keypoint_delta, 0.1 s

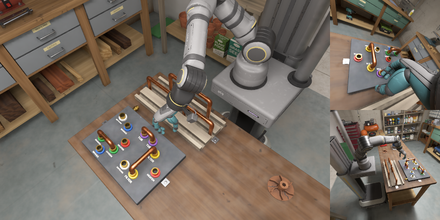R -26 651 388, 18 98 -10, -98 19 3, 27, tips 13 19 105, 18 59 105, 4 59 105. Base. Camera 768, -5 81 58, 100 6 0

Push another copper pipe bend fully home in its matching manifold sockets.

R511499511520493519513501500t500499500m500499500
